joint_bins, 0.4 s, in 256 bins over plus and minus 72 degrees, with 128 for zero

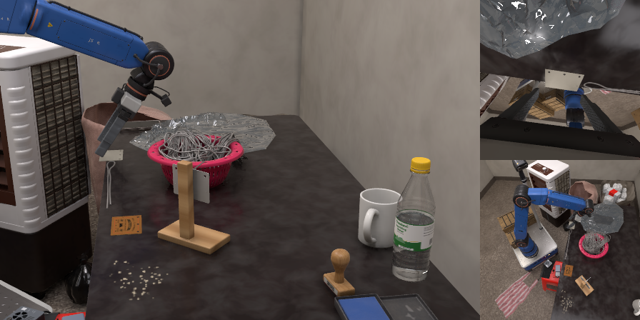R joints -60 17 97 8 100 14, 500 405 33, -40 -40 -82, 71 -71 0, 106. Camera 1749 -671 564, -55 76 -34, 81 59 0

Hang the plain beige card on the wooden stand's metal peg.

128 129 132 128 124 127 211
